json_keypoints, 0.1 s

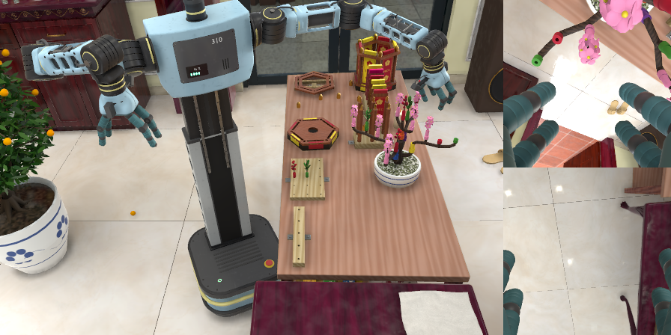R 455 -286 570, 0 0 -100, 47 88 0, 112, tips 19 -66 131, 19 66 131, -19 66 131, -19 -66 131. L 377 690 352, -3 29 -96, -99 -17 -2, 50, tips 18 33 131, 19 -33 131, -19 -33 131, -19 33 131. Base. Camera 1421 -239 1197, -74 19 -64, 33 94 -9
{"right": {"points": [454.9, -285.9, 689.7, 423.3, -343.9, 569.8, 485.8, -228.0, 569.6], "thumb": [18.6, -65.9, 131.1], "index": [18.6, 65.7, 131.2], "middle": [-18.6, 65.7, 131.2], "ring": [-18.6, -65.7, 131.2]}, "left": {"points": [380.3, 654.9, 466.7, 342.5, 684.2, 351.3, 411.2, 696.0, 352.8], "thumb": [18.3, 33.2, 131.2], "index": [18.6, -32.8, 130.9], "middle": [-18.6, -32.9, 131.0], "ring": [-18.6, 32.9, 130.9]}, "base": [0.0, 0.0, 0.000]}

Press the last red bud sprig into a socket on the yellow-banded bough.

{"right": {"points": [455.3, -285.7, 689.7, 423.6, -343.7, 569.8, 486.1, -227.8, 569.6]}, "left": {"points": [371.1, 636.2, 522.6, 331.1, 662.7, 407.2, 400.5, 671.1, 406.3], "thumb": [18.3, 32.9, 130.5], "index": [18.6, -32.7, 130.6], "middle": [-18.6, -33.0, 130.9], "ring": [-18.6, 33.2, 130.9]}, "base": [-0.1, 0.0, 0.000]}
